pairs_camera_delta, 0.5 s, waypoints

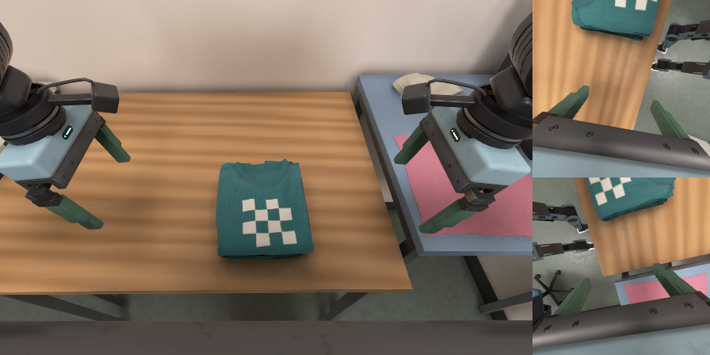R 218 16 375, -15 58 80, 0 -81 58, 108. L -236 12 384, 14 58 80, -1 81 -59, 108. Base. Head 0 54. Camera 512, 0 -59 -81

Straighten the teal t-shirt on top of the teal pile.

done
